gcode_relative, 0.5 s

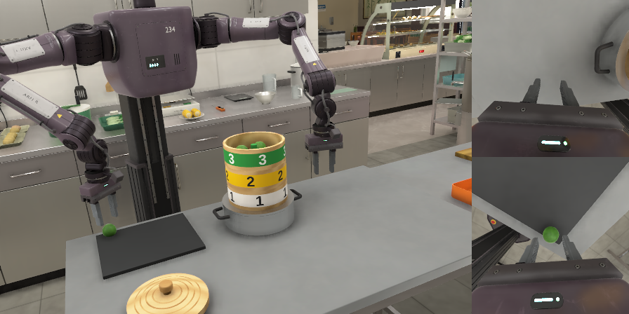R 222 -308 71, 0 0 -100, 41 -91 0, 48. L 517 323 104, 0 0 -100, -53 -85 0, 40. Base. Camera 1291 -611 584, -76 57 -33, 62 78 -8

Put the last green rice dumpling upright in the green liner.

T1 G91 G1 X-0.2 Y0.6 Z-29.4
